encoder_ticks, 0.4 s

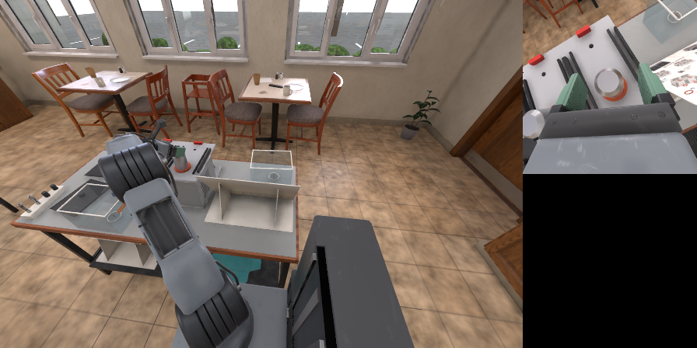R joints 44 40 75 -64 58 -79, 394 -529 1059, -31 -77 -56, -93 37 0, 80. Torso joints 495. Base. Head -83 43. Camera -50 84 1529, 9 -73 -68, -99 -12 0
2554,2504,2904,1321,2709,1148,80,495,0,0,2048,1102,2537

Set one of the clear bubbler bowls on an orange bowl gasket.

2643,2557,2714,1617,2955,1121,80,495,0,0,2048,1102,2537
